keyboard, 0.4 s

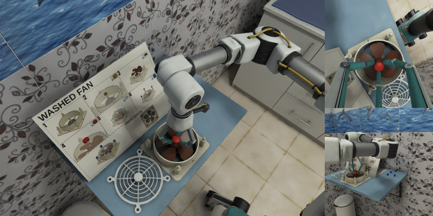R 64 767 336, 0 100 0, -16 0 -99, 30, tips 0 -21 199, 18 10 200, -19 11 199. Base. Camera 829, 2 85 52, 100 -2 0

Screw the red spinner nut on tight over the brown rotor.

> q51 z6 thumb 0 -2 1 index 2 2 0 middle -1 0 0
